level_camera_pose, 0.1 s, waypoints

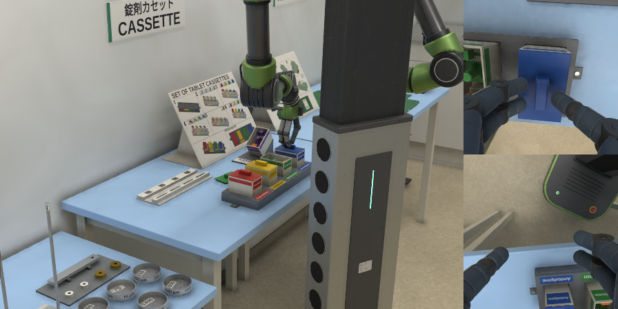R 399 706 2050, -1 100 -1, -55 -1 -84, 68, tips 0 -43 145, 12 42 147, -12 42 147. L 207 745 2148, -4 100 -4, 57 5 82, 24, tips 0 19 144, 12 -22 146, -12 -22 146. Base. Camera 860, 0 35 94, 100 0 0
R600677763499600499445499416068t500500500i500500500m500500500 L552686787496600496557505582024t500500500i500500500m500500500 B500500500

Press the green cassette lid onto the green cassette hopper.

R600677762500600500445500416067i500501500m500501500 L539682782496600498585505553032t500505501i500497500m500497500 B500501500
